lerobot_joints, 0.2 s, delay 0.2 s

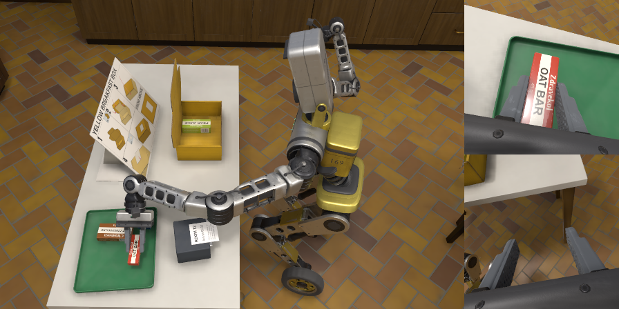R joints -37 46 104 125 -67 110 -17, 193 -455 175, 70 25 -67, 34 -94 0, 60. L joints 95 49 -101 57 -128 104 109, 503 568 65, -21 71 -67, 96 29 1, 33. Torso joints 234. Base. Camera 45 1075 1287, 17 -62 -77, -96 -29 2
{"right_j1.pos": -36.9, "right_j2.pos": 46.1, "right_j3.pos": 104.4, "right_j4.pos": 125.2, "right_j5.pos": -67.1, "right_j6.pos": 109.9, "right_j7.pos": -16.7, "right_grip.pos": 55, "left_j1.pos": 95.1, "left_j2.pos": 49.2, "left_j3.pos": -100.9, "left_j4.pos": 56.7, "left_j5.pos": -128.0, "left_j6.pos": 104.2, "left_j7.pos": 109.5, "left_grip.pos": 30, "t1.pos": 234.4, "forward.pos": 0.0, "left.pos": 0.0, "turn_left.pos": 0.0}

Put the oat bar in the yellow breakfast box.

{"right_j1.pos": -36.9, "right_j2.pos": 46.1, "right_j3.pos": 104.4, "right_j4.pos": 125.2, "right_j5.pos": -67.1, "right_j6.pos": 109.9, "right_j7.pos": -16.7, "right_grip.pos": 55, "left_j1.pos": 100.3, "left_j2.pos": 61.5, "left_j3.pos": -95.5, "left_j4.pos": 90.4, "left_j5.pos": -123.1, "left_j6.pos": 109.5, "left_j7.pos": 112.1, "left_grip.pos": 18, "t1.pos": 234.4, "forward.pos": 0.0, "left.pos": 0.0, "turn_left.pos": 0.0}
